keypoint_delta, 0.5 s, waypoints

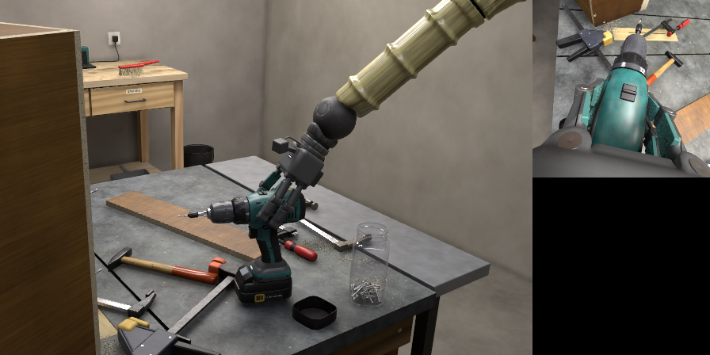R 18 469 1129, -56 81 -16, -26 1 97, 60. Camera 1551, 1 33 94, 100 -4 0

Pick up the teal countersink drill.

R502505499497499509502499491
